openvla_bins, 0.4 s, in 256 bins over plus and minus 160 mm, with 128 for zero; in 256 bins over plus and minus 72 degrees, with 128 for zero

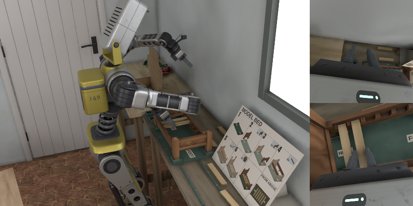R 96 110 1735, 57 66 49, 27 41 -87, 25. L 196 -224 1825, 67 60 43, 19 43 -88, 33. Base. Camera 933, -6 -90 -44

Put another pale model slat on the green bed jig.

128 128 128 128 128 128 87 128 128 128 128 128 128 76 128 128 128
